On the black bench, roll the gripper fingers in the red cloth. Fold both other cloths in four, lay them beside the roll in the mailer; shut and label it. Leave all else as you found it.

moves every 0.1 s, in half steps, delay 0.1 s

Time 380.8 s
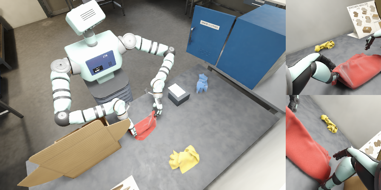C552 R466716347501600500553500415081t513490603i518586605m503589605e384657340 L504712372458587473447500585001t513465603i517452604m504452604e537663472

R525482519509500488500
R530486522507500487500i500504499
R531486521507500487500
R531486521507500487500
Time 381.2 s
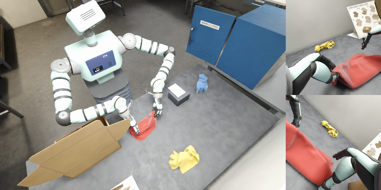C552 R473713351509599506553500415081t512490603i518586605m503590605e387658342 L504712372458587473447500585001t513465603i517452604m504452604e537663472

R531486521507500487500
R529488521507500487500
R521490517504500489500
R510492510504500492500
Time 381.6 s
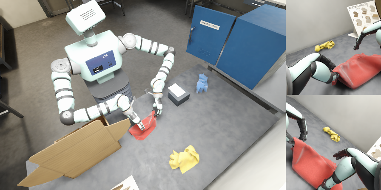C552 R479711355517598511553500415081t512490603i518588605m503590605e390660343 L504712372458587473447500585001t513465603i517452604m504452604e537663472

R504494505
hold
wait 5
R496496501
hold
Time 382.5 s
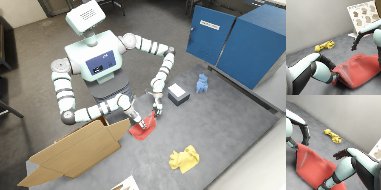C552 R481710357521597513553500415081t512490603i518588604m503590605e390661343 L504712372458587473447500585001t513465603i517452604m504452604e537663472

hold
R496498501498500501500i499500500m500499500
R493500498t500502501i500498501m500497500
R488500494498500504500t500504501i500497501m500498500
R483502491496500505500t500512503i500492502m500496501
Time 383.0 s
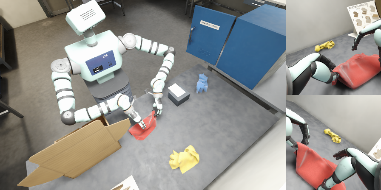C552 R480710356520597512553500415081t513491604i518587605m503588605e390660343 L504712372458587473447500585001t513465603i517452604m504452604e537663472

R480502487496500505500t500504501i500496500m500496500
R480504487496500505500t500506501i500496501
R480504487496500508500t500498499i500502499m500499500
R480504487496500508500t500501499i500497499m500495500e496488495
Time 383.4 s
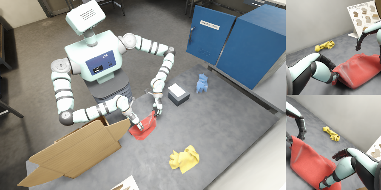C552 R477712353515598509553500415072t513498605i518582606m503584605e387660342 L504712372458587473447500585001t513465603i517452604m504452604e537663472

R480504487496500505500t500501499i500498499
R481502489496500505500t500503500i500497500
R481502489495500506500t500504500i500495500m500495500
R480502487495500506500t500504500m500495500
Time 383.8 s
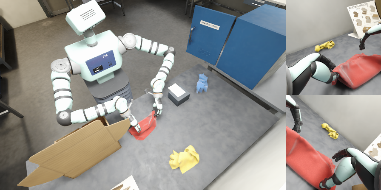C552 R473713350510599507553500415067t513500605i518579605m503580605e386658341 L504712372458587473447500585001t513465603i517452604m504452604e537663472

R480504487496500505500m500495500
R481504489498500507500t500504500i500495500m500495500
R481504489496500508500t500504500i500495500m500495500
R481504489495500506500t500504500i500495500m500495500
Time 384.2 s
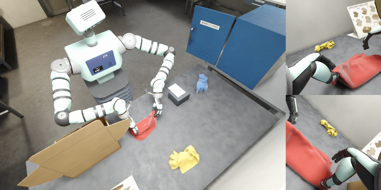C552 R469715347505600504553500415057t513504605i518573605m503574605e384658340 L504712372458587473447500585001t513465603i517452604m504452604e537663472

R481502489496500505500t500504500i500495500m500495500
R483502491496500505500t500504500i500495500m500495500
R487502493t500504500m500496500
R491500494497500502500t500504500
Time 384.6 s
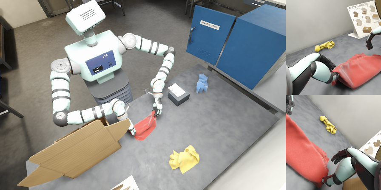C552 R465716345501600501554500416046t513509605i518567605m503568605e382657340 L504712372458587473447500585001t513465603i517452604m504452604e537663472

Rt500501500m500499500
Rt500507499i500495499m500497499
Rt500501500i500499500m500499500
Rt500505500i500497500m500498500
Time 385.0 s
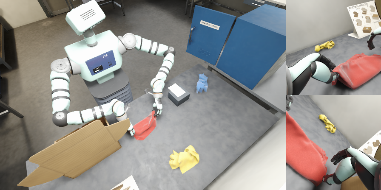C552 R465716344500600500554500416039t513513604i518564605m503565605e382657340 L504712372458587473447500585001t513465603i517452604m504452604e537663472

Rt500498500i500503500m500502500
R497498502i500503500
R495500504t500497500i500504500m500503500
R495504504t500497500i500504500m500503500
R495506504
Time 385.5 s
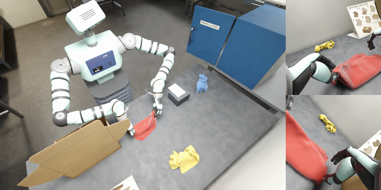C552 R464717344500600500554500416043t513512604i518567605m503567605e382658340 L504712372458587473447500585001t513465603i517452604m504452604e537663472

R495506506t500496500i500504500m500504500
R493506508t500498500i500502500m500502500
R494508505t500495500i500505500m500505500
R494508505t500498500i500502500m500502500
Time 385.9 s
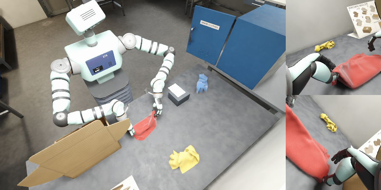C552 R463719345500600500553500415049t513509604i518571605m503571605e381659340 L504712372458587473447500585001t513465603i517452604m504452604e537663472

R495506506t500494500i500505500m500506500
R495506506t500498500i500502500m500502500
R495510504t500495500i500504500m500504500
R497514502t500497500
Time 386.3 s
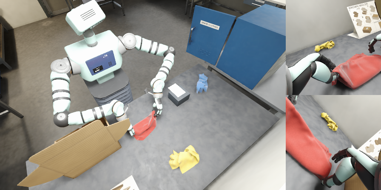C552 R463722346500600500554500416058t512505605i518575605m503575605e381661341 L504712372458587473447500585001t513465603i517452604m504452604e537663472

R497516502
R497516502
R498514501
R498514501
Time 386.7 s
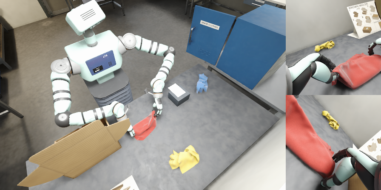C552 R463726346500600500553500416062t512502605i518577605m503577605e381663342 L504712372458587473447500585001t513465603i517452604m504452604e537663472

R496510501
R497504502
R498500501
Re504494499
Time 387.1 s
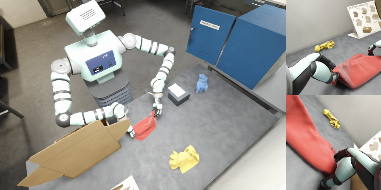C552 R463728346500600500553500415062t512502605i518577605m503577605e381665342 L504712372458587473447500585001t513465603i517452604m504452604e537663472

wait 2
Rt500502500i500498500m500498500
Rt500504500i500497500
Rt500502500i500498500
Rt500503500i500497500m500498500
